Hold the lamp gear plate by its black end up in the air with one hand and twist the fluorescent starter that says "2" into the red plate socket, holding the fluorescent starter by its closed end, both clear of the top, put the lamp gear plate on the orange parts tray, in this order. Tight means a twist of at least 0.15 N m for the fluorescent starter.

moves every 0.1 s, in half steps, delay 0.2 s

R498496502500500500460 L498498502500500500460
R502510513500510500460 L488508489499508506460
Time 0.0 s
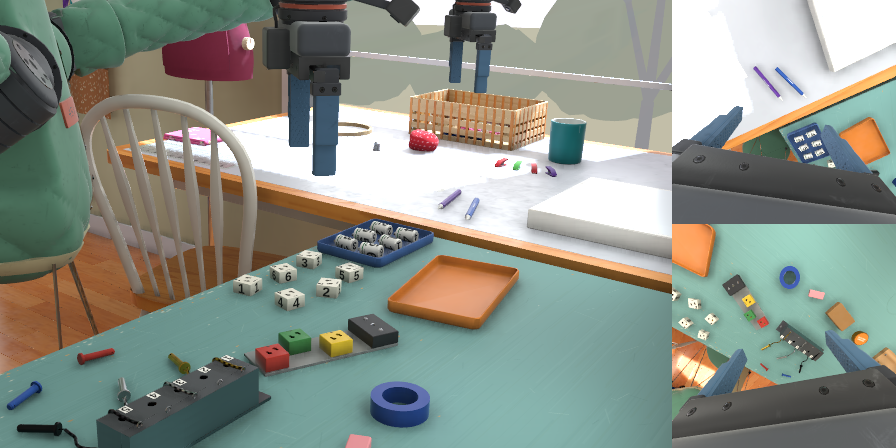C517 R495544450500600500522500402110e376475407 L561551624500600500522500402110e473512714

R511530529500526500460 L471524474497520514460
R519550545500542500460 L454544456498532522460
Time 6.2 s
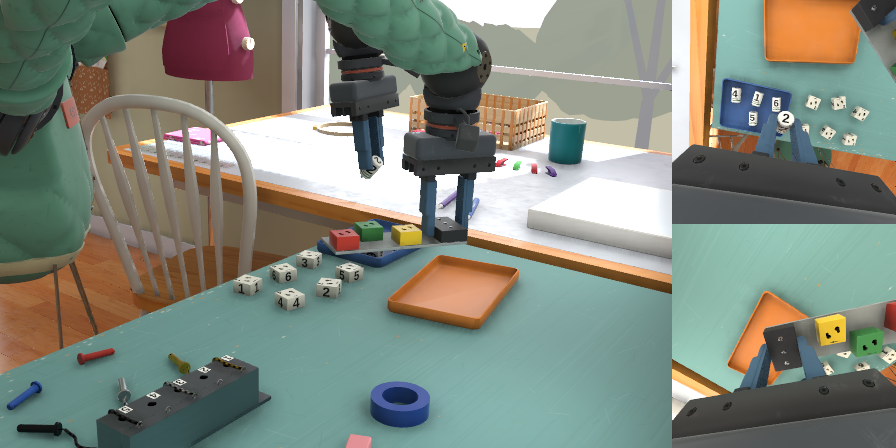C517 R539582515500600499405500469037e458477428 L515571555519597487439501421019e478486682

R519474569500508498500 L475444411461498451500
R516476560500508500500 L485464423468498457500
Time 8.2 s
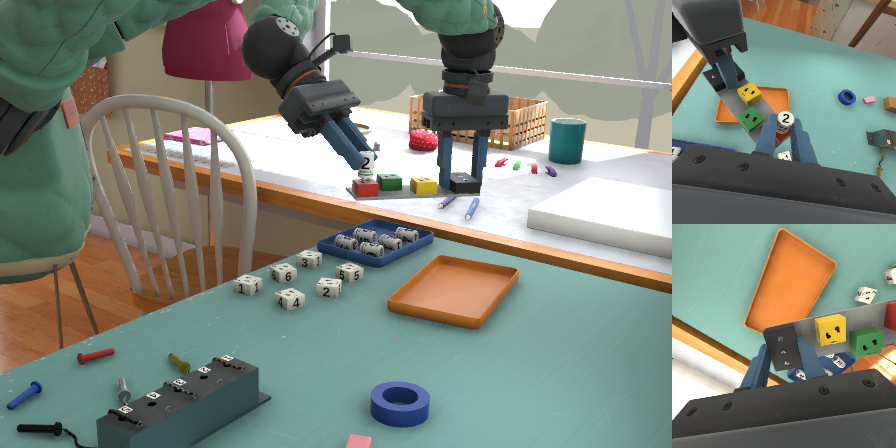C517 R547574539500600500403500478037e473468449 L512564528561564454439500421019e481485671

L498500502498504500500
L498500502500504500500
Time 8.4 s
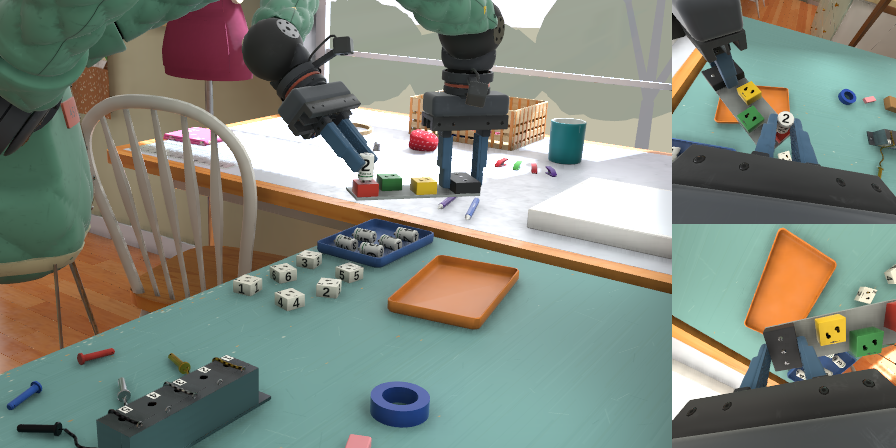C517 R547574539500600500403500478037e473468449 L513565528561565454439500421019e481485671

L498502502500504500500
L496502501
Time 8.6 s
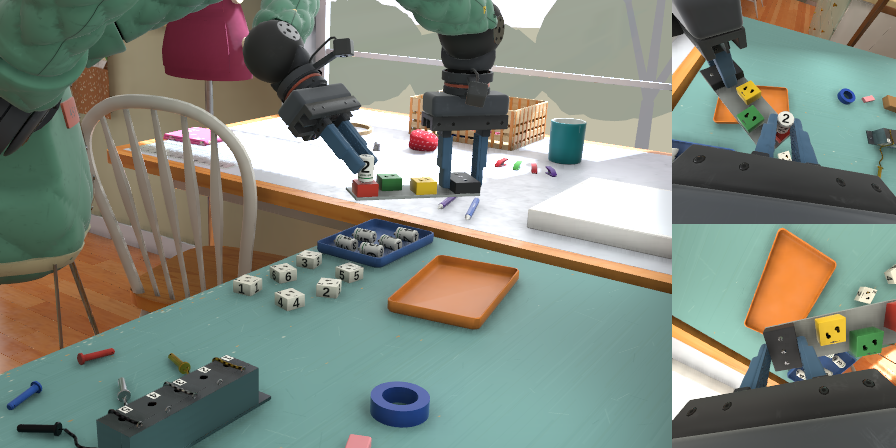C517 R547574539500600500403500478037e473468449 L513565528560564452438500421019e481486672

hold
hold
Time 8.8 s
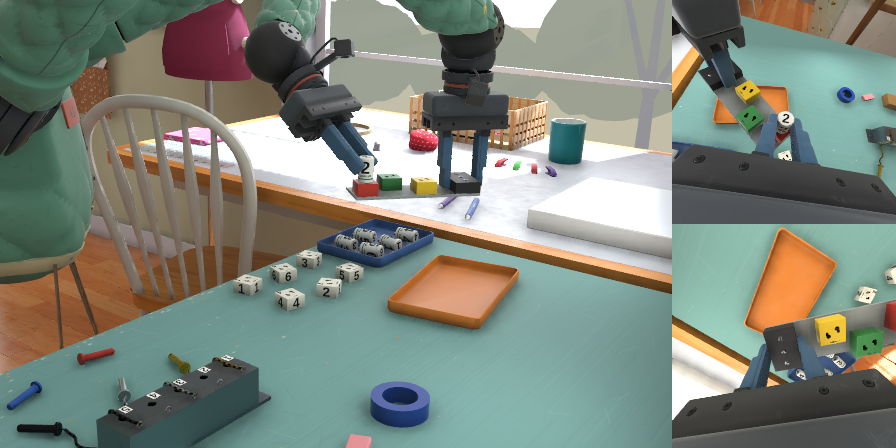C517 R547574539500600500403500478037e473468449 L513566528559564451437499422019e482487673

hold
R498496502500500502500 L498498502
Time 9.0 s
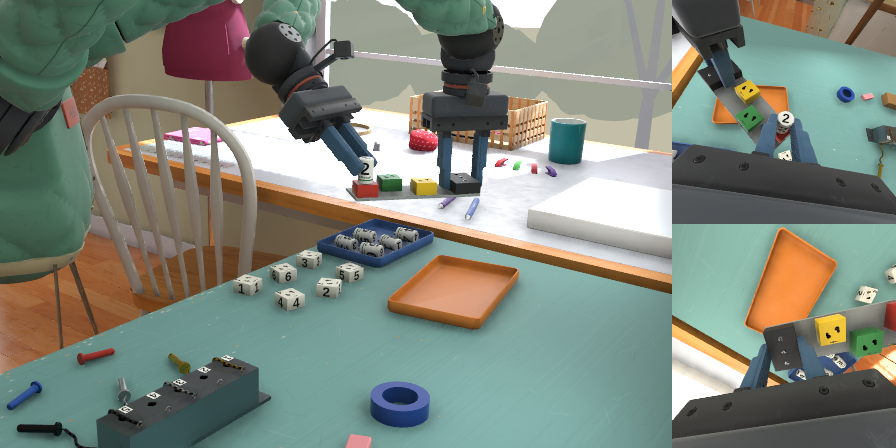C517 R547574539501600500402501478037e473467449 L512566528559564451437500423019e482487673

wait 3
L498498502500510500500
L498498502500518500500
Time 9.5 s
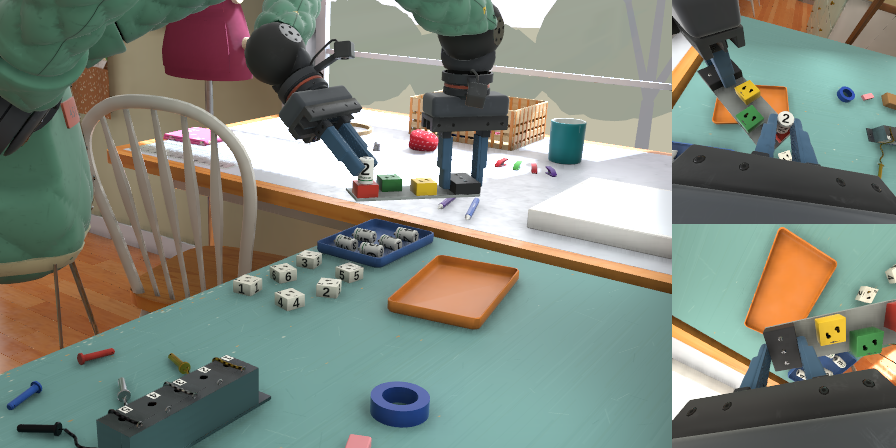C517 R547574539500600500402500478037e473468449 L513566528559564451437500423019e482487673

L498496502500526500500e495504524
L498498502500534500500
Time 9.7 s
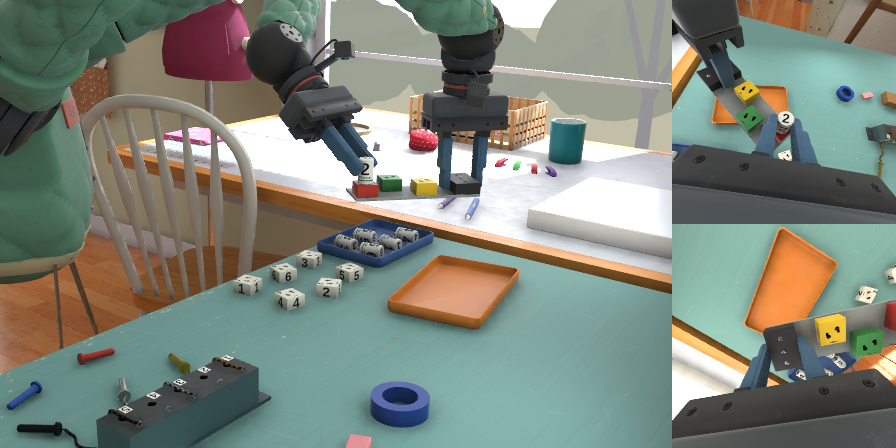C517 R547574539501600500402500478037e473468449 L512566528558564450434500425019e481487674

L498498502500536500500e488488520
L496498501500538500500
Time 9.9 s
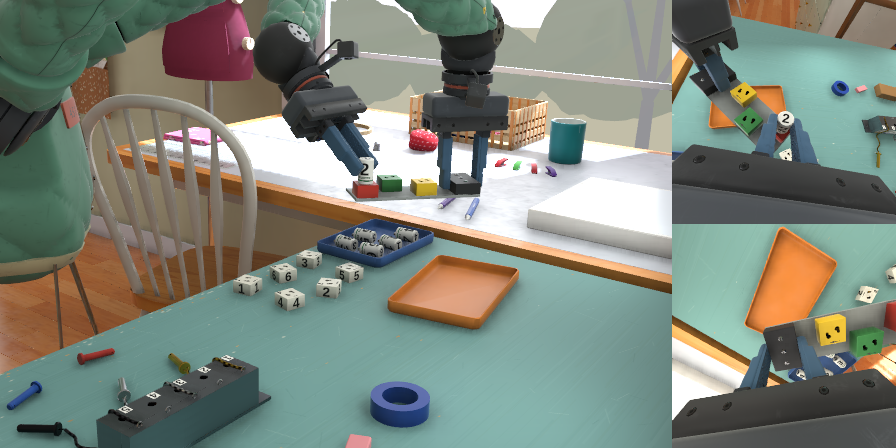C517 R547574539500600500402500478037e473468449 L512566528553564444428500431019e481487677

L496498499500538500500
L496498501500536500500e471430472
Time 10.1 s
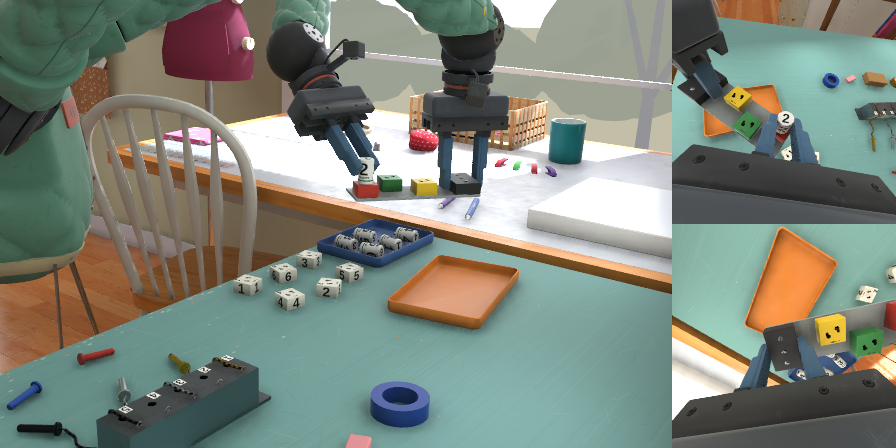C517 R547574539500600500402500478037e473468449 L513566528546564439420500439019e479485680

R498494502500500500500 L496498501500528500500
L496498501500518500500e471430451
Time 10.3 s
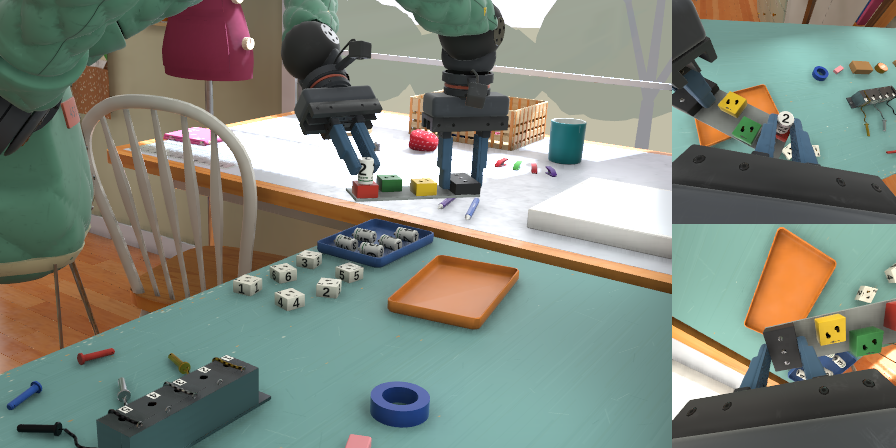C517 R547574539500600500402500478037e473468449 L512566528534564432411500455019e477481680

L496498501500514500500e482456460
L498498500500514500500
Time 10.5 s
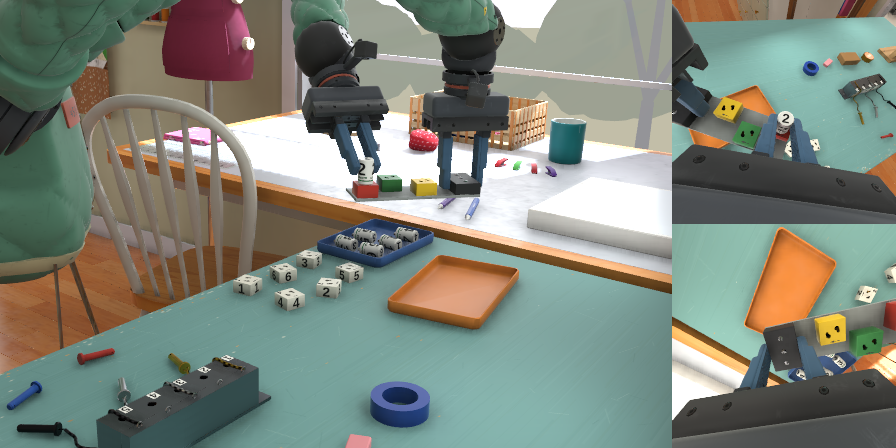C517 R547574539500600500402500478037e473468449 L512566528526564428406500466019e473472677

L498498502500514500500e542586545
L497500504500520500500e563652580
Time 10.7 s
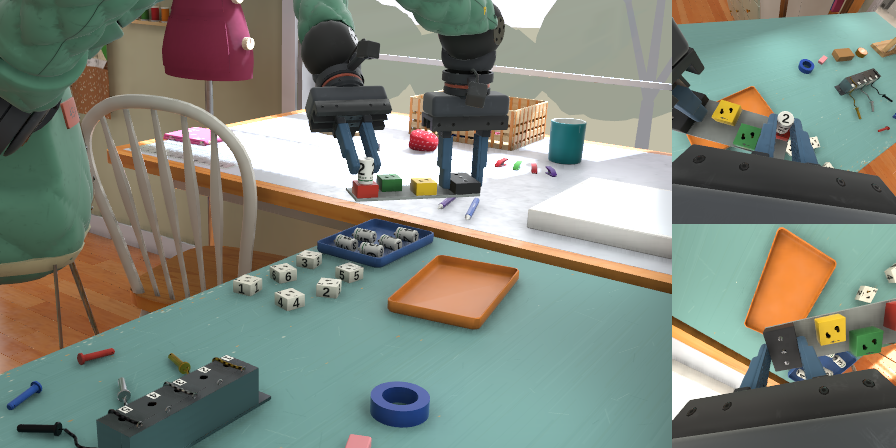C517 R547574539500600500402500478037e473468449 L512566528523564427405500470019e470466673

L499498504500526500500e562670576
L497498504498526500500
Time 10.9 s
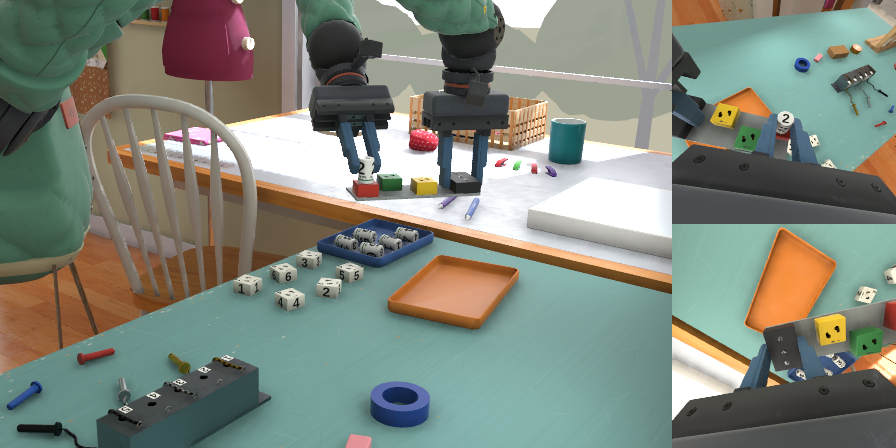C517 R547574539500600500402500478037e474468449 L512566528518565426403500476019e472471677

R494494499 L496496501498522500500e536622536
L494496499500518500500
